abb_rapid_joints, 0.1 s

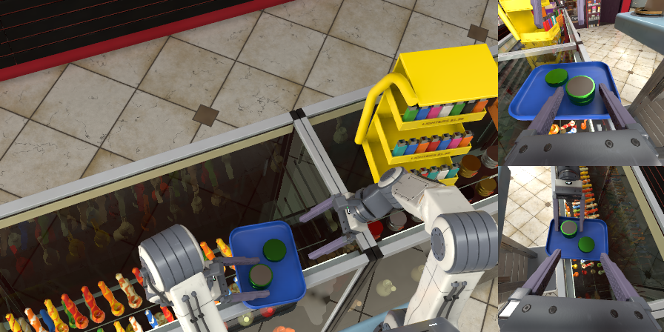R joints 16 4 138 51 54 49, 571 -110 114, 14 61 -78, 98 -22 0, 78. L joints 9 42 133 71 67 6, 555 14 20, -13 -90 -42, -99 14 0, 70. Torso joints 752. Camera 121 335 1449, 43 -25 -87, -39 -92 7
T_ROB_R: MoveAbsJ [16.1,4.4,137.7,51.1,53.9,49.3], vmax, fine, tool0;
T_ROB_R: g_MoveTo 77.9;
T_ROB_L: MoveAbsJ [8.7,41.6,132.7,70.9,66.8,6.0], vmax, fine, tool0;
T_ROB_L: g_MoveTo 69.8;
Set_torso [751.6];

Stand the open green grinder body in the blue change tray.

T_ROB_L: MoveAbsJ [10.7,35.0,133.4,66.1,66.2,12.0], vmax, fine, tool0;
T_ROB_L: g_MoveTo 72.8;
